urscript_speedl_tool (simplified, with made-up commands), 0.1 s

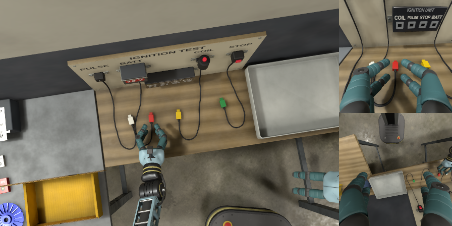R 358 875 -52, 0 100 0, -100 0 7, 112, tips 19 -66 131, 19 66 131, -19 66 131, -19 -66 131. L -71 1267 110, -5 40 91, 100 0 5, 22, tips 19 19 131, 19 -19 131, -19 -19 131, -19 19 131. Base. Camera 1317, -1 99 13, 100 1 0

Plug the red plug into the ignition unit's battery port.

right: speedl(in_tool([0.000, 0.000, 0.000, 0.00, 0.00, 0.00]), a=5)
right: rq_move(0)
right: set_thumb([0.000, 0.000, 0.000])
right: set_index([0.000, 0.000, 0.000])
right: set_middle([0.000, 0.000, 0.000])
right: set_ring([0.000, 0.000, 0.000])
left: speedl(in_tool([0.000, 0.000, 0.000, 0.00, 0.00, 0.00]), a=5)
left: rq_move(205)
left: set_thumb([0.000, 0.000, 0.000])
left: set_index([0.000, 0.000, 0.000])
left: set_middle([0.000, 0.000, 0.000])
left: set_ring([0.000, 0.000, 0.000])
set_base([0.000, 0.000, 0.00])
